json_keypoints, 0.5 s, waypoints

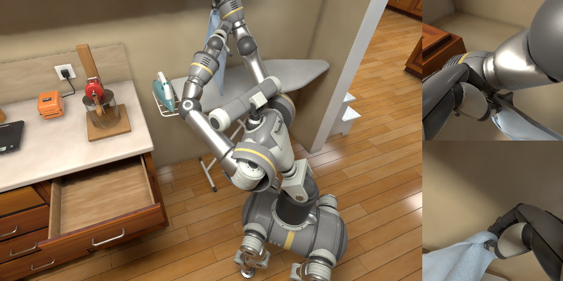R 704 -581 1293, 7 -13 -99, 50 -85 15, 0, tips 12 36 103, 18 48 106, 3 46 105, -10 41 102, -23 42 92. L 564 -404 1277, 34 -81 -48, 29 57 -77, 0, tips 10 -32 104, 14 -46 106, 6 -37 53, -9 -36 47, -18 -35 43. Camera 137 764 1768, 28 -65 -71, -92 -40 0
{"right": {"points": [695.0, -565.6, 1411.7, 698.7, -572.4, 1291.5, 708.8, -589.4, 1294.4], "thumb": [12.2, 36.1, 103.1], "index": [18.4, 47.5, 105.7], "middle": [3.3, 46.0, 104.8], "ring": [-10.3, 40.6, 102.0], "little": [-23.1, 42.4, 92.0]}, "left": {"points": [522.5, -307.0, 1334.3, 566.7, -398.4, 1269.6, 560.9, -409.8, 1284.9], "thumb": [10.0, -32.1, 103.5], "index": [13.6, -45.7, 105.8], "middle": [5.6, -37.4, 52.8], "ring": [-8.8, -35.7, 47.2], "little": [-18.4, -34.8, 42.9]}}

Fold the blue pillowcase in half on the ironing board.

{"right": {"points": [695.3, -565.1, 1411.8, 698.9, -572.0, 1291.6, 709.0, -589.0, 1294.6], "thumb": [14.8, 52.7, 95.0], "index": [16.8, 35.3, 101.0], "middle": [3.7, 41.2, 102.7], "little": [-23.0, 42.8, 92.0]}, "left": {"points": [522.6, -306.7, 1334.3, 566.8, -398.1, 1269.6, 561.0, -409.6, 1285.0], "thumb": [14.8, -47.9, 97.5], "index": [17.5, -26.8, 97.4], "middle": [5.5, -36.9, 53.3], "ring": [-8.5, -35.5, 47.3], "little": [-18.0, -34.8, 42.8]}}
